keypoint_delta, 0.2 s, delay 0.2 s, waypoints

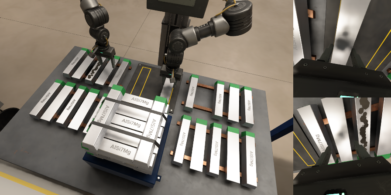R -219 700 708, 1 100 0, -95 0 31, 70. L 141 732 588, 0 100 0, -95 0 30, 54. Base. Camera 788, 2 83 56, 100 -2 0

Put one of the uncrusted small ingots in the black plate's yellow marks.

R501528502499501500498500496 L500507501510501496492500504 B500500500
